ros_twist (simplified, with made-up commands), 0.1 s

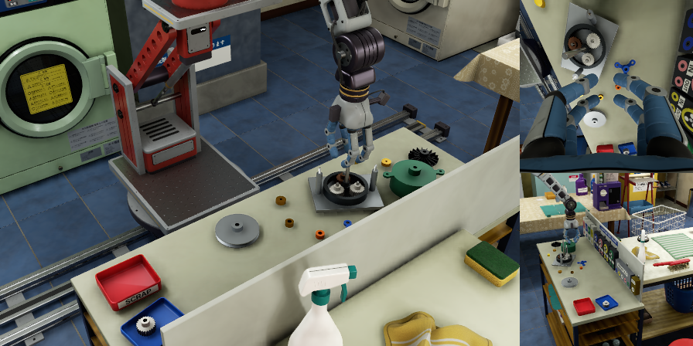R 826 -22 177, 1 1 -100, 99 -14 1, 21, tips 18 -19 147, 18 18 147, -18 19 147, -18 -19 147. Base. Camera 1536 -772 911, -64 46 -61, 58 81 0

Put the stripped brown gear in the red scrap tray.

twist: {linear: {x: -0.120, y: 0.085, z: 0.059}, angular: {x: 0.00, y: -0.03, z: -1.88}}
gripper: {position: 0.022}
thumb: {thumb_x: 0.000, thumb_y: 0.000, thumb_z: 0.000}
index: {index_x: 0.000, index_y: 0.000, index_z: 0.000}
middle: {middle_x: 0.000, middle_y: 0.000, middle_z: 0.000}
ring: {ring_x: 0.000, ring_y: 0.000, ring_z: 0.000}
cmd_vel: {linear: {x: 0.000, y: 0.000}, angular: {z: 0.00}}
